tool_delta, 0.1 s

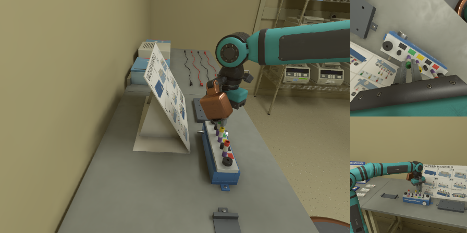R 167 351 566, 0 100 0, 72 0 -69, 14. Base. Camera 468, 3 52 86, 100 -6 0

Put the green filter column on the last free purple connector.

R500500505500500500486 B500500500
